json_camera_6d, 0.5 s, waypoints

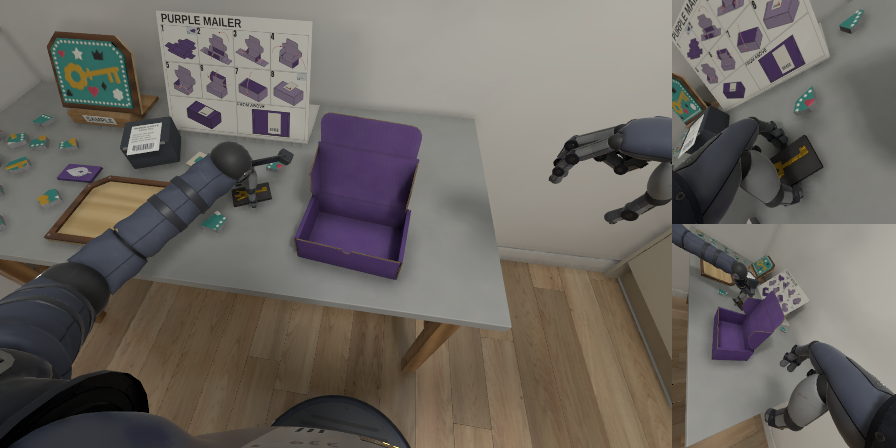R 329 -40 408, -11 47 88, -63 -72 31, 65, tips 15 7 124, 23 86 125, 6 87 125, -10 41 66, -21 39 60. L -212 -84 785, -4 58 81, 28 79 -55, 65, tips 15 -7 124, 24 -87 125, 6 -87 126, -10 -40 66, -22 -39 59. Base. Camera 602, 0 -59 -81
{"right": {"position": [0.329, -0.040, 0.408], "rotation": [-0.773, 0.516, -0.368, -0.625, -0.717, 0.307], "gripper": 0.065, "thumb": [0.015, 0.007, 0.124], "index": [0.023, 0.086, 0.125], "middle": [0.006, 0.087, 0.125], "ring": [-0.010, 0.041, 0.066], "little": [-0.021, 0.039, 0.060]}, "left": {"position": [-0.212, -0.084, 0.785], "rotation": [0.959, -0.207, 0.192, 0.280, 0.786, -0.552], "gripper": 0.065, "thumb": [0.015, -0.007, 0.124], "index": [0.024, -0.087, 0.125], "middle": [0.006, -0.087, 0.126], "ring": [-0.010, -0.040, 0.066], "little": [-0.022, -0.039, 0.059]}, "base": [0.000, 0.000, 0.000]}

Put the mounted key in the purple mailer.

{"right": {"position": [0.329, -0.041, 0.408], "rotation": [-0.773, 0.516, -0.368, -0.625, -0.717, 0.308], "gripper": 0.065, "thumb": [0.015, 0.007, 0.124], "index": [0.023, 0.087, 0.125], "middle": [0.006, 0.087, 0.125], "ring": [-0.010, 0.040, 0.067], "little": [-0.021, 0.039, 0.060]}, "left": {"position": [-0.213, -0.083, 0.786], "rotation": [0.960, -0.205, 0.192, 0.278, 0.787, -0.551], "gripper": 0.041, "thumb": [0.015, -0.014, 0.124], "index": [0.024, -0.078, 0.125], "middle": [0.006, -0.078, 0.126], "ring": [-0.010, -0.040, 0.066], "little": [-0.022, -0.039, 0.059]}, "base": [0.000, 0.000, 0.000]}
